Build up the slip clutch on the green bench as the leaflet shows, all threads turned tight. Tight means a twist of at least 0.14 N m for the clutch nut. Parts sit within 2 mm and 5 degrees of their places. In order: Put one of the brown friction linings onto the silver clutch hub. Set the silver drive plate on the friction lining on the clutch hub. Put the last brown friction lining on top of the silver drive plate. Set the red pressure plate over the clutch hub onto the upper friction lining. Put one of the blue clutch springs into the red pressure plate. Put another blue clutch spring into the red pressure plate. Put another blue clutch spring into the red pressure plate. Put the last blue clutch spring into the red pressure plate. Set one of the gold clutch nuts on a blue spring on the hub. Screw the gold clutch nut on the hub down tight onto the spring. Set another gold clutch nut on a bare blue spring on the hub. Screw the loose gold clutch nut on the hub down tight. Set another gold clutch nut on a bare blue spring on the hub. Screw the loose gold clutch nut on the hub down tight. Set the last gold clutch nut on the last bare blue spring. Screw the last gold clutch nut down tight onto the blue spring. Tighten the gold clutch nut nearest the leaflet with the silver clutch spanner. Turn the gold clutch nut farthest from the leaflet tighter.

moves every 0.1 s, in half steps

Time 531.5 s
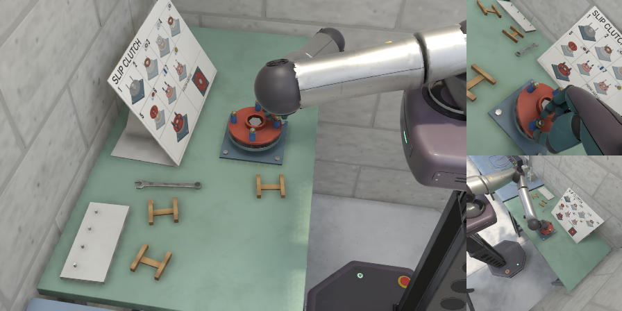C547 R528729501500600500400500492011t515528624i515565626m506544574r490540566l479539559e521648432

hold
R502500499
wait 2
R502500499500498500500t500506500i500495500
hold
Ri500494500
Rt500505500i500494500
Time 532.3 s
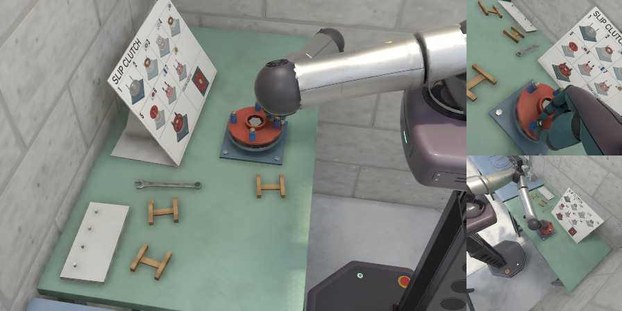C547 R528729501500600500400500491004t515533625i515561626m506544574r490540566l479539559e521648432

Rt501505499i501495499
Rt501514495i502486495m500500498r500500498l500500498
R501500502t502523491i504478490m500500497r500500497
Rt502519493i503483493m500500497l501500497
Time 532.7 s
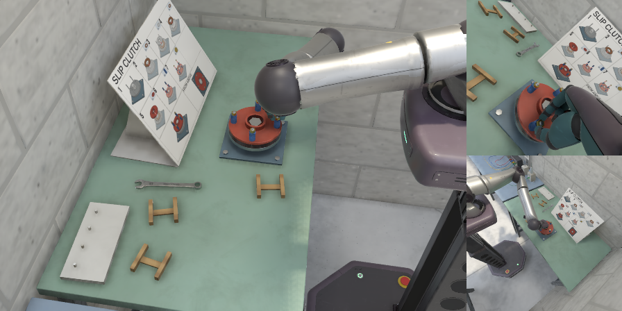C547 R528729501500600500400500491001t515535624i516557625m507544572r490540564l479539558e521648432

Rt502521493i503482493m500500497r500500497
Rt502522492i503482492m500500497r500500497l501501498
Rt502523491i503481492m500500497l500500498
Rt502524491i504479491m500500497r500500497l500500498
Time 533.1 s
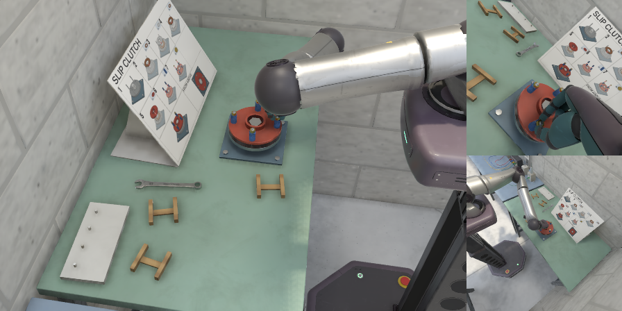C547 R528729501500600500400500491001t515535624i516557625m507544568r490540561l479540555e521648432

Rt502525490i504478490m500500497l500500498
Rt503526489m500500497r500501497l500501498
hold
Ri502477489m500500497l500501498
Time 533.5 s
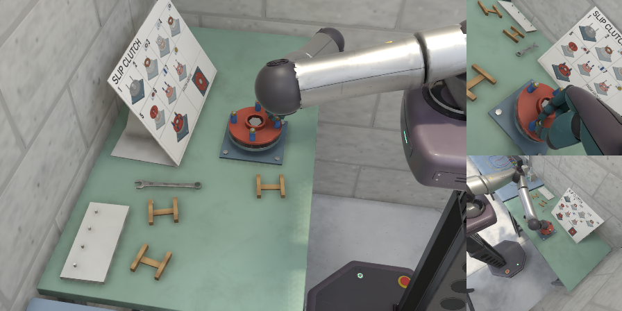C547 R528729501500600500400500491000t514535624i519557625m507544565r490541558l479541553e521648432

Ri502477489m500501498r499501498
hold
R502500499500508500500
R503500501500524500500t506525490r500502499l500501499
